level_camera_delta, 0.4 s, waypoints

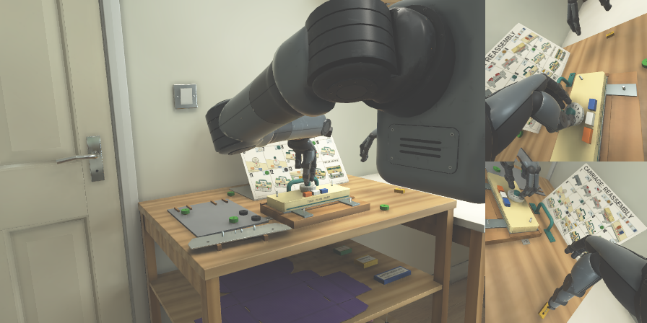R 452 233 1229, 0 100 0, -87 0 50, 96, tips 16 -9 123, 29 103 124, 6 103 125, -18 103 121. L 185 259 1098, -1 100 1, -33 1 -94, 22, tips 17 -27 123, 25 -66 125, 6 -66 124, -13 -41 66. Base. Camera 356, -1 18 98, 100 4 0

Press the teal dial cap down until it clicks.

R500500500500500500499t500500500i500500500m500500500r500501500 L500506500500500500499t500500500i500500500m500500500r500500500 B500500500
